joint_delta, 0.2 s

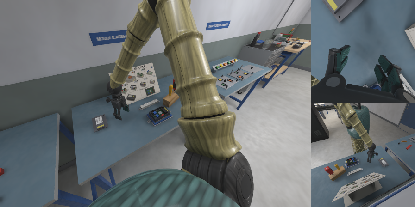R joints 138 20 12 115 -45 -33 13, 668 -243 932, 0 0 -100, 40 -92 0, 78. Torso joints 659. Base. Head -43 42. Camera 111 -58 1514, 54 -51 -67, -68 -73 0

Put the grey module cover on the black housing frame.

R480458516466551504579500 B500500500 E501500
